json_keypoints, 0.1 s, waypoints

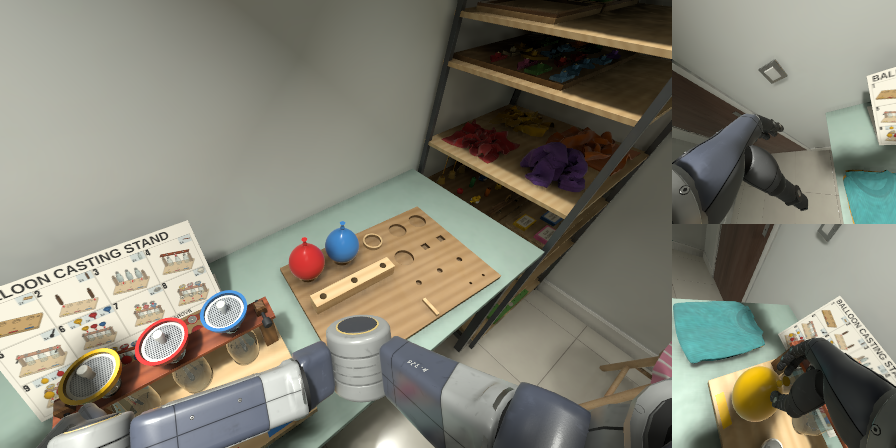R 219 333 991, 0 6 -100, 43 90 5, 32, tips 15 24 124, 24 71 126, 7 70 125, -10 40 66, -21 39 60. L 161 684 1244, 0 -1 -100, -60 -80 0, 96, tips 15 12 123, 21 -106 124, 4 -106 125, -13 -107 122, -28 -104 102. Base. Camera 114 -7 1548, 71 -10 -70, -13 -99 0
{"right": {"points": [219.1, 326.1, 1111.2, 208.0, 309.8, 990.0, 230.3, 356.4, 992.7], "thumb": [15.2, 23.8, 124.0], "index": [23.7, 70.8, 125.5], "middle": [6.6, 70.3, 124.9], "ring": [-9.9, 40.1, 65.6], "little": [-21.3, 39.0, 59.6]}, "left": {"points": [161.6, 684.4, 1364.5, 126.6, 637.3, 1244.8, 196.3, 730.1, 1244.2], "thumb": [15.1, 12.0, 123.1], "index": [21.1, -105.7, 124.2], "middle": [4.0, -106.2, 125.3], "ring": [-12.5, -106.9, 121.5], "little": [-28.1, -104.4, 102.2]}, "base": [0.0, 0.0, 0.000]}

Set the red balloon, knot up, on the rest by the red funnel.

{"right": {"points": [219.4, 326.3, 1111.5, 208.2, 309.6, 990.3, 230.9, 357.0, 993.1], "thumb": [14.5, 23.8, 124.1], "index": [23.7, 71.5, 125.5], "middle": [6.2, 70.8, 124.9], "ring": [-9.9, 40.3, 65.8], "little": [-20.8, 39.0, 59.1]}, "left": {"points": [161.3, 684.9, 1364.3, 126.7, 637.7, 1244.5, 196.5, 730.3, 1244.0]}, "base": [-0.1, 0.0, -0.001]}
